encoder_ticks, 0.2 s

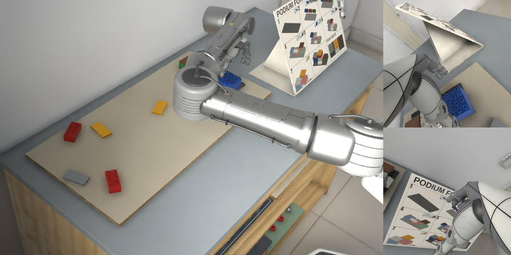R joints 83 60 -41 101 -109 99 -128, 610 -177 299, 0 0 -100, 100 0 0, 104, tips 9 -10 133, 25 112 135, 7 113 135, -11 113 131. L joints 76 54 -65 99 100 -57 -16, 675 107 106, 0 0 -100, -28 96 0, 104, tips 9 10 133, 25 -112 135, 6 -111 135, -11 -44 71. Torso joints 580. Base. Camera -295 985 979, 60 -45 -66, -54 -84 9
2991,2736,1587,3202,810,3179,594,104,9,-10,133,25,112,135,7,113,135,-11,113,131,2917,2668,1309,3179,3185,1395,1864,104,9,10,133,25,-112,135,6,-111,135,-11,-44,71,580,0,0,2048

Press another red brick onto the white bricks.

2991,2736,1586,3202,810,3178,594,104,9,-10,133,25,112,135,7,113,135,-11,113,131,2917,2668,1309,3179,3185,1396,1864,104,8,10,133,25,-113,134,6,-113,135,-11,-44,72,580,0,0,2048
